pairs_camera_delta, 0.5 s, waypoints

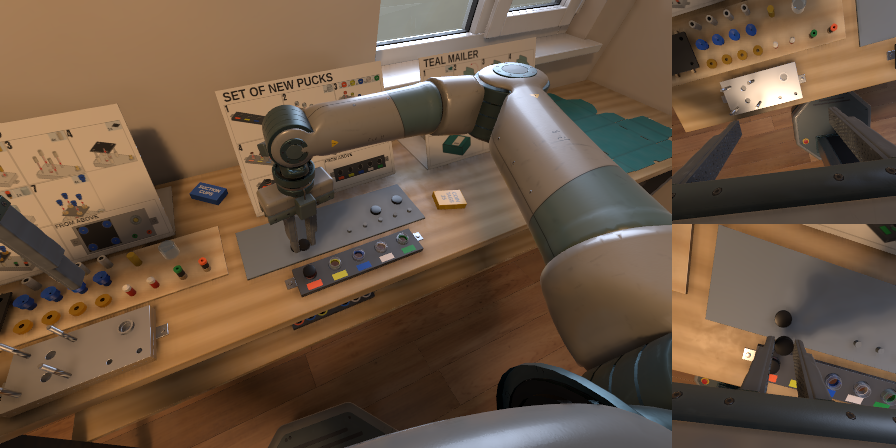R -71 39 618, -1 64 76, 85 -40 34, 28. L -381 78 328, 0 65 76, 96 -22 19, 128. Camera 1315, 0 -65 -76

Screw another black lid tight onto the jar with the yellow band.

R: position x=+68 y=+29 z=-8 rotation rx=-0.2 ry=-27.8 rz=-33.2 grip=-11 | L: position x=+0 y=+0 z=+0 rotation rx=+0.0 ry=-0.1 rz=+0.1
